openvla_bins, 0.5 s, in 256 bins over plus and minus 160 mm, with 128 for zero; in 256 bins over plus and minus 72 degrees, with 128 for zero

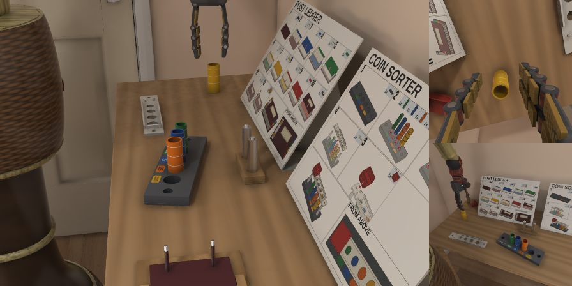R -10 -247 1479, 2 91 42, -99 -3 11, 55. Base. Camera 1302, -3 -90 -43

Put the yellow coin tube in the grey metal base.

132 126 157 128 128 128 107 128 128 128
